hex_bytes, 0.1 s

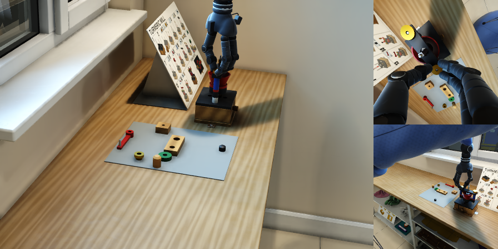R 133 626 1781, 0 100 0, 63 0 -78, 13, tips 0 -19 176, 15 14 177, -15 19 178. Base. Camera 814, 2 42 91, 100 -6 0

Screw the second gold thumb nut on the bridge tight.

800800800800800800FFF800800800800800800800800800800800800
